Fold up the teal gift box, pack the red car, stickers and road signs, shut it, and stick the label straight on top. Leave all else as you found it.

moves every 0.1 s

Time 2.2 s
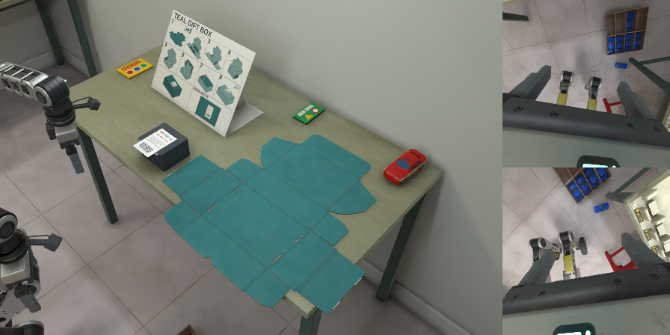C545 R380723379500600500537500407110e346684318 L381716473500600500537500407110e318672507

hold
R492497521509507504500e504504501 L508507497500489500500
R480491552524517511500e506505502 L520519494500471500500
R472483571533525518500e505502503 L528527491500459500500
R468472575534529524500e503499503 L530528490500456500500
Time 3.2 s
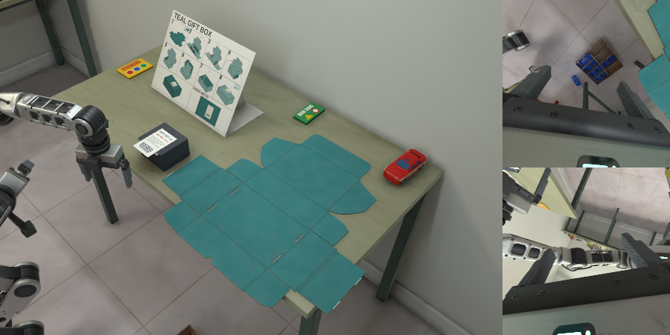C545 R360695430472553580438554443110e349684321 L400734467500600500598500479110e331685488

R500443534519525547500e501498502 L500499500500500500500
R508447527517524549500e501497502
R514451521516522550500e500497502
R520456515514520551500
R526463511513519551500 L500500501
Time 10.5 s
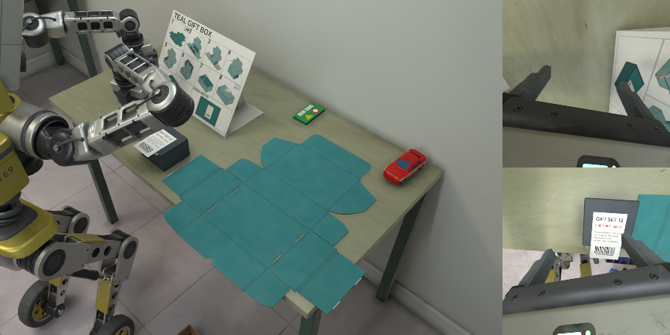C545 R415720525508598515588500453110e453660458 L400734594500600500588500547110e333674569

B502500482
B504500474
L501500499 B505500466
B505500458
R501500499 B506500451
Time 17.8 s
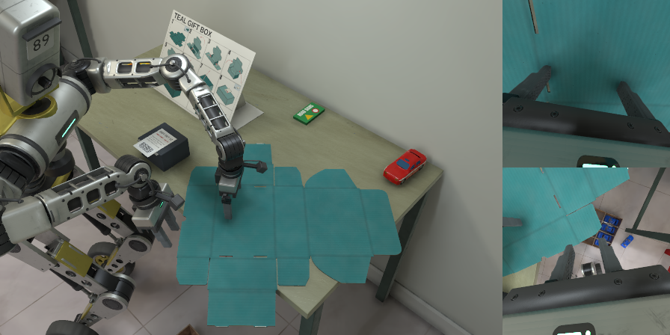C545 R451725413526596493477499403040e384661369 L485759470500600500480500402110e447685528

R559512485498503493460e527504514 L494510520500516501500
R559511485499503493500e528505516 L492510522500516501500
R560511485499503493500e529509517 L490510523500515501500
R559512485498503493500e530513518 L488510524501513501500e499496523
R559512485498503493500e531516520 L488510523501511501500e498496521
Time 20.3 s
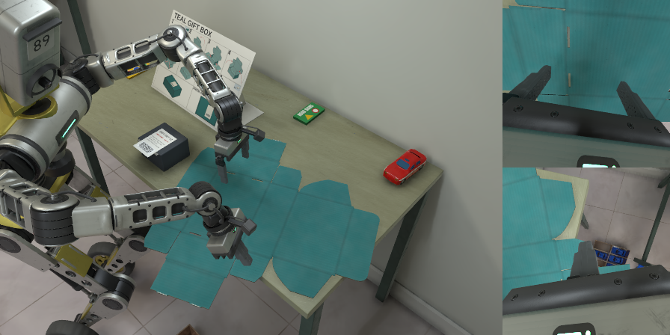C545 R497734401542590487469500405000e408671383 L487743488506600497450500413110e444674549

L564485528494494487500e500506509
L565489528493494486500e502509505
L565490528493493485500e504511500
L565491529494493486500e505516494
L561491526494494487500e506517487
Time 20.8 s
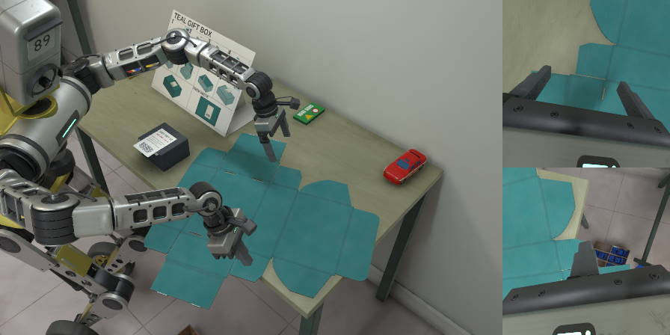C545 R497734401542590486469500405000e408670383 L521736503531594487461500408110e445679551

L539494517496496491500
hold
hold
hold
R497514500500501500500 L501501500500500499460
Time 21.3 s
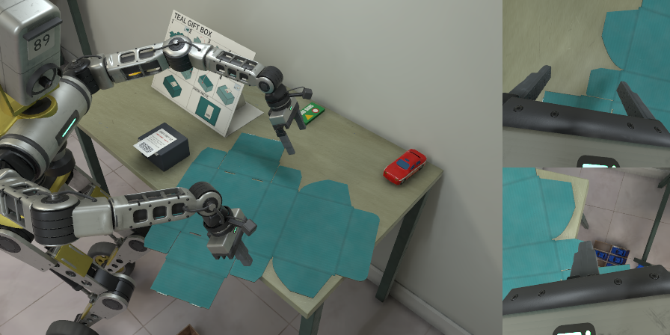C545 R497734401542590486469500405000e408670383 L534734509541590485466500406110e446682548

R494528499500502500500 L501503500500500499460
R493536498500502500500e501520492 L500515499500500500460
R494535499500502500500 L499528499501500500460
R496535499 L499535500501500500460
R497533500500501500500 L499535501500501500470
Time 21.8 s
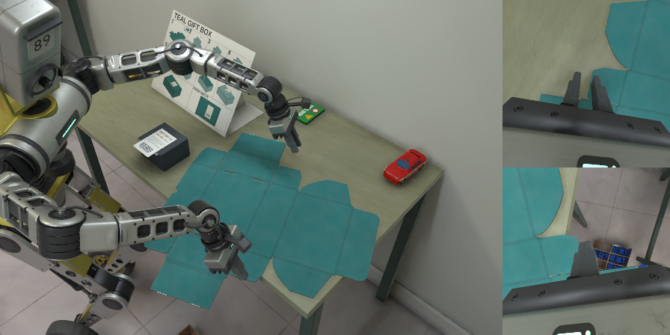C545 R494749401541590485466500406000e409679380 L534742509541590486466501406019e447686549

R498528500 L500535501
R500520500 L500534500
R501510500 L500528499
Re501501501 L500519500e501507496
L500509500
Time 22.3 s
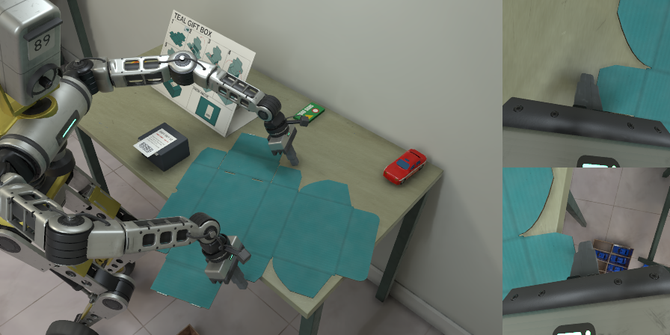C545 R494760401541590485465500406000e411683381 L534759509541590485465500406000e448694548

hold
L500504500
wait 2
R501500504 L499503497
R503500507 L497502493
R503500508 L496501490500500500500
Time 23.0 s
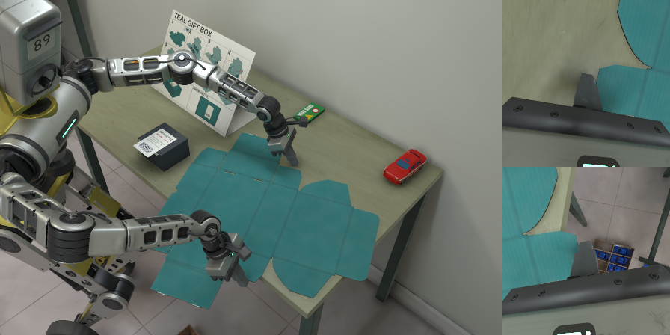C545 R495760403541590485466500406000e411683382 L534759508542590485465501406000e448693547

R503499507 L496500489
R502494504 L497495492
R501488504 L498489495
R502481506e499489502 L498482493
R503477509e498486503 L497478491
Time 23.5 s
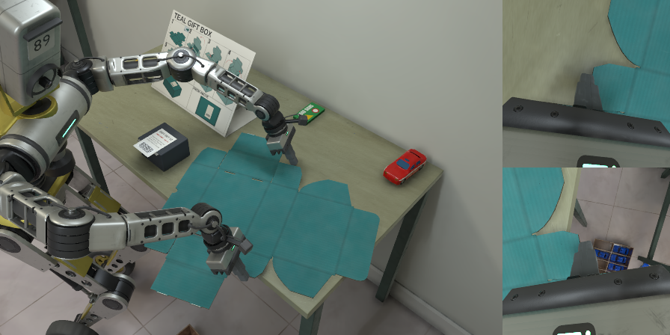C545 R495754404540590484465499406000e412681383 L533754506542590486466501406000e448691547

R505475512 L495475487
R506475516 L493475483
R508477521 L492477478
R509480525502500499500 L491481474498501501500
R510486529507500497500 L490486470493501503500
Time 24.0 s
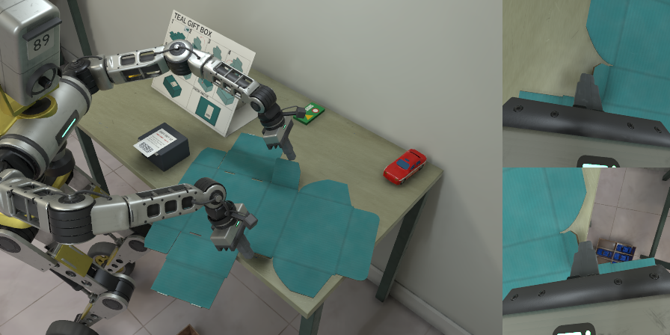C545 R498742413541590486465501406000e413675388 L529741497542589484465500406000e447684546

R511492530513499495500 L489492468487501505500e500500498
R512498529518499493500 L488500468483500507500e501506500
R512503529519500493500e500510495 L488507469481500508500e501512502
R511509528517500494500e502512498 L488515470482501508500
R510514527514500495500 L490519473486501506500
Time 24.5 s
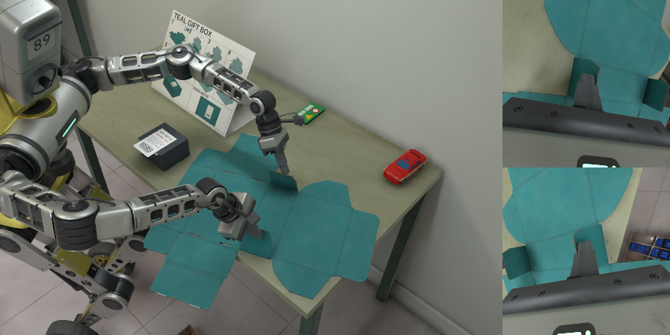C545 R504743429551585512467533411000e414680387 L523743481531585457467468411000e448687546

R509517524509500497500 L491517475492500503500
R508518522502500499500 L492518478
R507520518496500501500 L494520482503500498500
R505521514491500503500 L495521486509500497500
R503520509489500504500 L496520490511500496500
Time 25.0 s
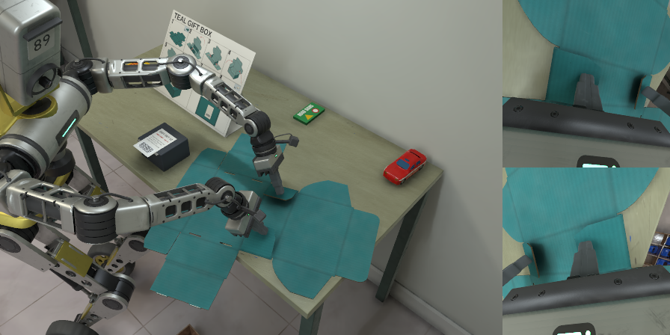C545 R508753438550586509467529410000e420686395 L520753471532586461467472410000e448692540

R502518507490500504500 L498517494510500496500
R501511503493500502500 L499510498506500497500
L500504499
L500504499501500501500
hold
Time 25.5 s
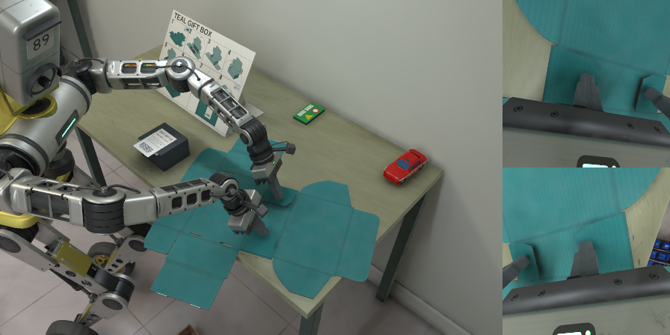C545 R508756439548587502466521408000e423687402 L520756470536588468466480408000e448692536

hold
R497503502 L497501501
R482492507e494484492 L482491506e499480520
R465479513e489471485 L466478513
R452470510500499503500e483466479 L457470524501500502500
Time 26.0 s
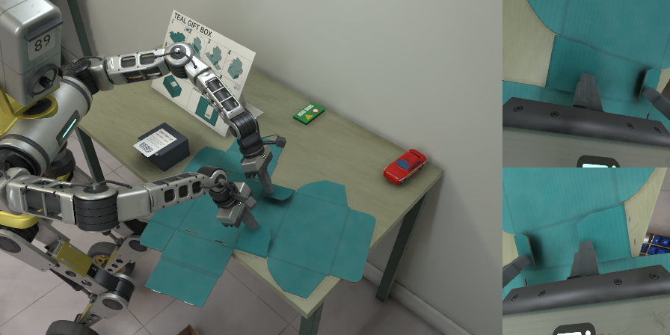C545 R498750443548588502466521408000e421681399 L510750474535588468466480408000e447684543

R442475501500499508500e479469475 L454475536505501506500
R437485489500499513500e476476471 L457484548509501509500
R435493480499499516500 L462492557511501512500
R434498476499498518500 L465498561512502514500
R434500475499498519500 L467500562513502514500
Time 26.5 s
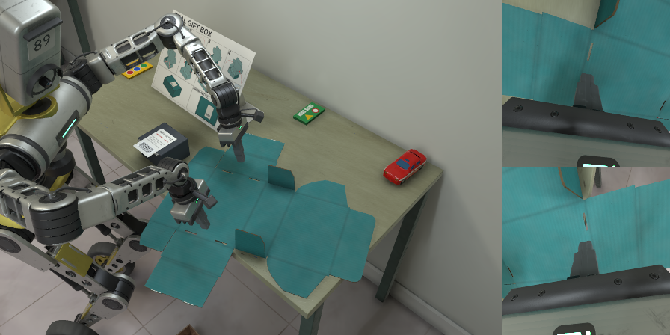C545 R468744436528596502465512407000e408670383 L491745498520596481467489406000e439673565

R434503474499498519500e473496473 L466502562513502513500e482494530
R435506474498498518500 L466506562512502513500
R439518478499499515500 L468518556510501511500e483512532
R447536483499500510500 L472535548506501507500e485525532
R463540489e490523484 L479540533503501503500e489527525
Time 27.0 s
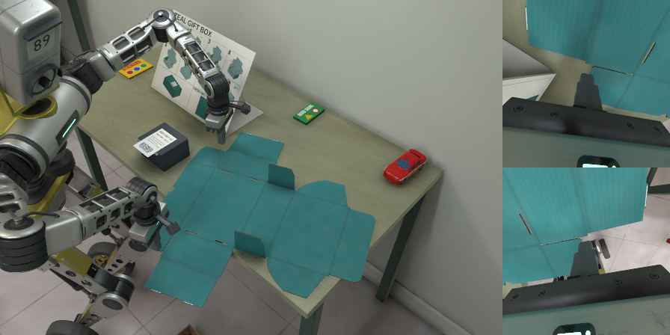C545 R434755424501600500465500406000e395672370 L473755530501600500465500406000e430677582

R482529495e497522490 L490529515e495519512
R495515498e501514496 L498514503e500510502
R500505500 L501505500e502504499
hold
hold
hold
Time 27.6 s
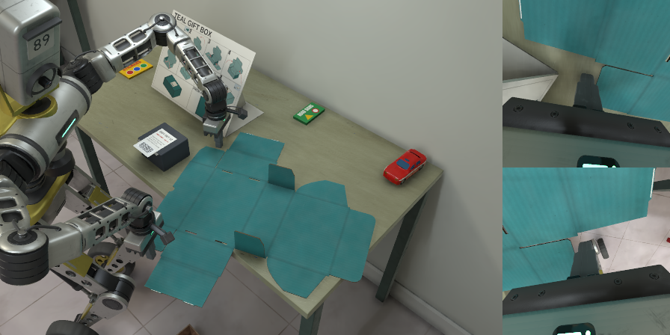C545 R431761423500600500465500406000e395678368 L472760532501600500465500406000e429682586

R495500507 L496502499500501500500
R490500513500502500500 L493502497
R493500513 L492502494500501501500
R499499508 L493502493
R502494504 L496497494
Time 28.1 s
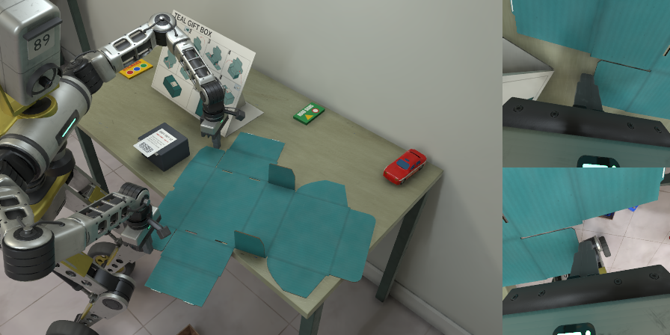C545 R429761428500600500463500407000e397677370 L470760531501600501464501407000e429682586

R501488503 L497490495
R502482505 L497482493
R503478508 L496477491
R505476512 L495476487
R507475516 L493476483
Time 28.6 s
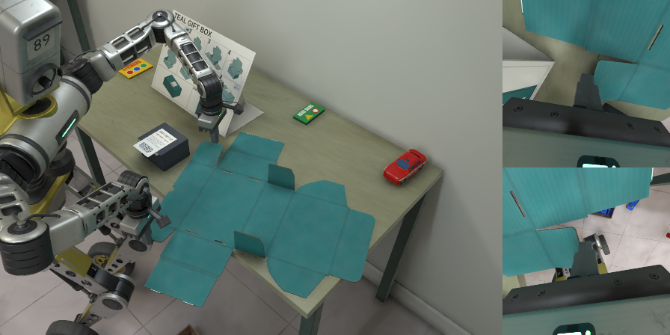C545 R430751430500600499463499407000e397673371 L469751529501600502464502407000e428679585

R509477520 L491477478
R511481524503500499500e511487515 L490481474498501501500e504487489
R512487527508500497500 L489487470493501503500
R512492529513500495500 L488492469487500505500
R511496530517500494500 L488497469482500507500
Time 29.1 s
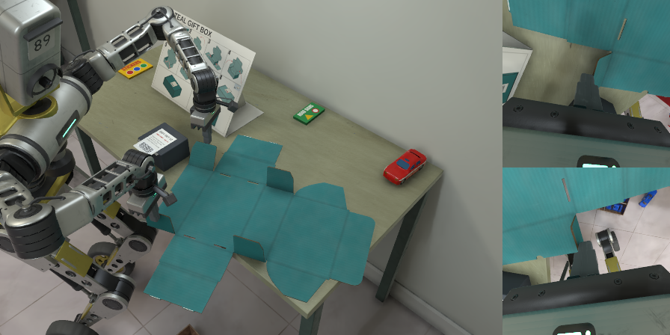C545 R434742441502600506464507407000e401670375 L464742518499600495463495407000e430675582

R512501529519500493500 L488503469480500508500
R511508528517500493500 L489509471482500507500
R511513527514500494500 L490514472486500505500
R509517525508500497500 L491517476492500503500e507508494
R508519521 L492519479e510503488
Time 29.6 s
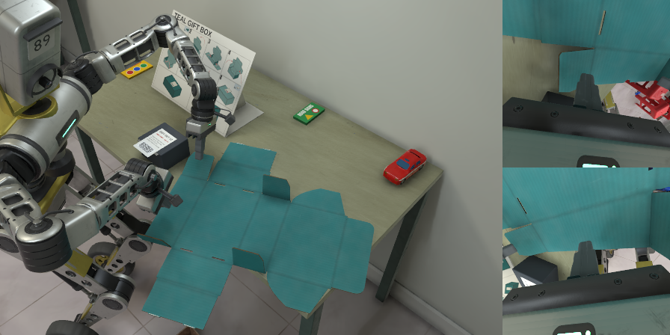C545 R441747457513593534466537414000e404678375 L458747501487593466466464413000e432682582

R507521517496500501500e522501523 L493520483504500498500
R505521513492500503500e523497528 L495521487508500496500
R503520509489500504500e522498529 L497520491510500496500
R502517506490500504500 L498518495510500496500
R501510502493500502500 L499510498507500497500
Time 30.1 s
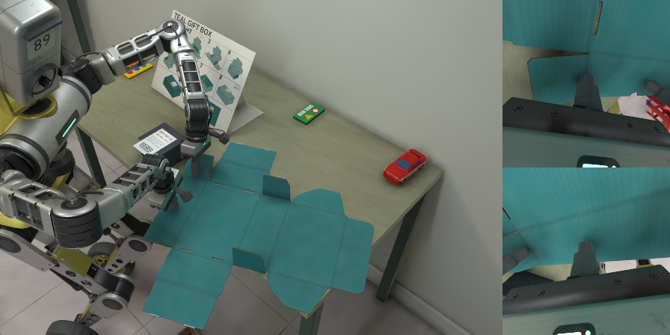C545 R443757464508597522464523409000e415678389 L455758495492597479464477409000e438681571

R500504500 L500503499
hold
hold
hold
R500495500 L500496500
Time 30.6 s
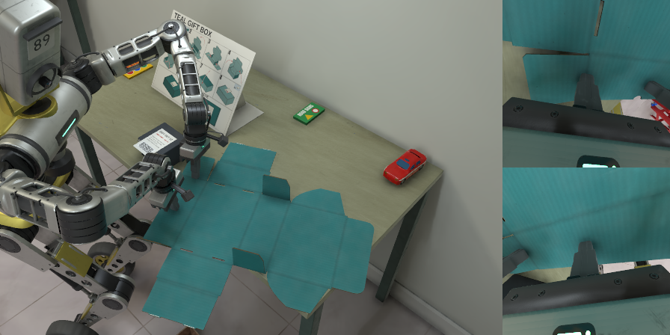C545 R443758464508598519464521409000e416678390 L455758494493598481464480409000e439680570

R500476500 L500473500
R500455500 L501448499500502500500
R497445499e487473495 L505442496501510499500
R490449497498500502500e486473496 L511451491502520497500
R474465490494500503500e486476497 L519470486502532496500e508489475
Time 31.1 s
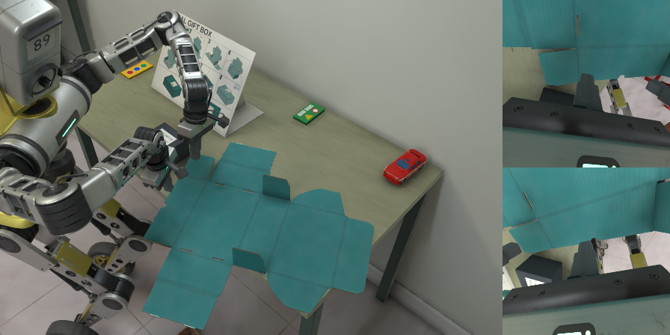C545 R441737463507598518464520409000e411668388 L458736493493598483451482415000e437672569

R457481484490500504500e486479496 L525487482503542495500e513498467
R449492481488500505500e487481497 L528498481503547494500e515504463
R451497482488500505500e489484499 L529501480503547494500e513506463
R469499489492500503500 L529501481503547493500e511506464
R488500496 L528501481503547493500e509507465
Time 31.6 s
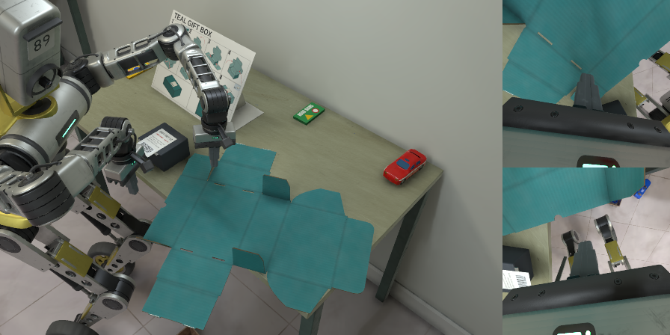C545 R419731455501600500464500407000e404659387 L473733482495600496401494487000e444674550

L528501481503547493500e507507466
L526501482503544494500e504506469
L517500489502528496500
L506500496500511498500
hold
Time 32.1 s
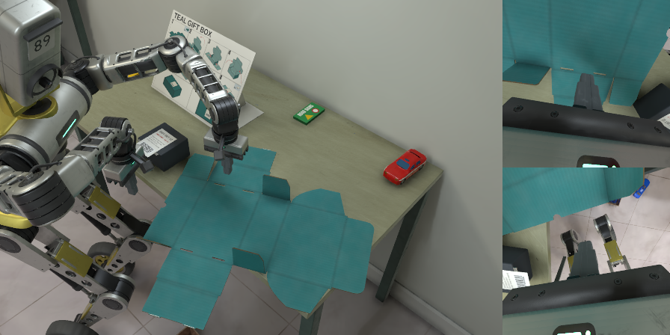C545 R419732455500600500464500407000e404659387 L482733476500600501407500537000e446676538

hold
R522502497500480500540 L494502515500483500500
R544503495500460500540 L487504529500466500500
R554504494500452501540e515522502 L485505536500459500500e493492539
R553503494500451500540e515519506 L484504535500458500500e490491537
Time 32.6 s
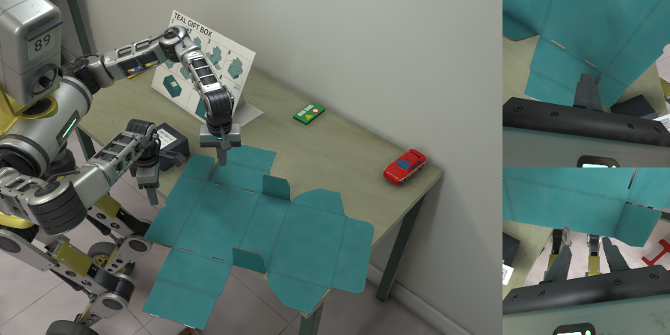C545 R436733453499600501518501402066e409666387 L477735487501600500400501491000e444674549

R553503493500451499540e515518509 L484503535500458500500e489493536
R553504494500451499530e515518512 L484504535500458501500e488496535
R554504494500451499500e516517516 L484504535500459501500e486496534
R554507495500452499500e518518521 L484505535500459500500e485498533
R553517503500460499500e521521529 L484508536500458500500e483500534
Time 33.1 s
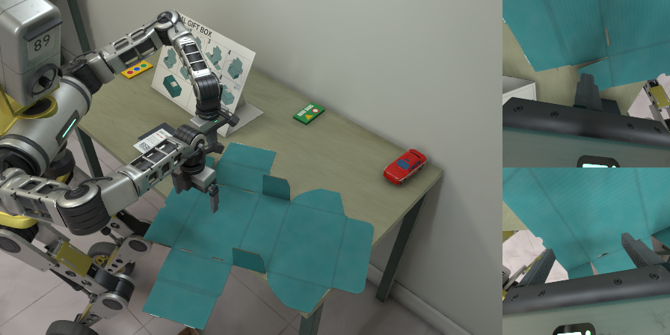C545 R465735450499600501587501451110e417675394 L469737506501600500434501425000e437672568

R549532511499471499500e522526536 L484515535500460500500e483504532
R534549512499484499500e518531530 L484529530500469501500e487511526
R518558509500494499500e511532519 L486541522500480501500e493516518
R507546505 L492536512500491500500
R502528503 L497522504500497500500
